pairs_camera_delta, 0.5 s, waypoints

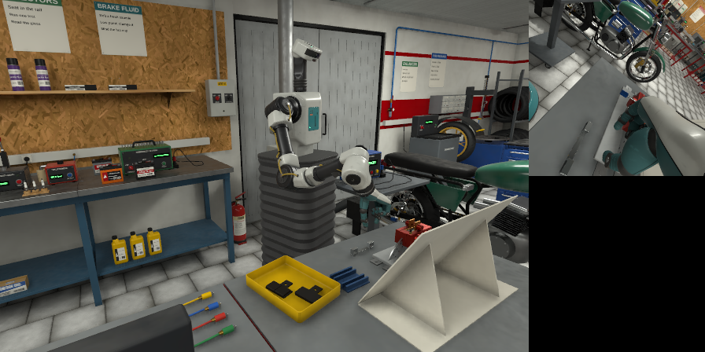R 362 156 1000, 3 97 25, 87 -15 47, 22, tips 15 21 124, 15 73 125, 6 43 73, -10 41 63, -22 40 58. Base. Camera 533, -3 -97 -25

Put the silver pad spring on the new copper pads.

position x=-51 y=+48 z=+10 rotation rx=-0.4 ry=-0.4 rz=+0.1 grip=+1 thumb thumb_x=+0 thumb_y=+0 thumb_z=+0 index index_x=+0 index_y=+0 index_z=+0 middle middle_x=+0 middle_y=+0 middle_z=+1 ring ring_x=+0 ring_y=-1 ring_z=+2 little little_x=+1 little_y=-1 little_z=+2 | base forward=+0 left=+0 turn_left=+0.0
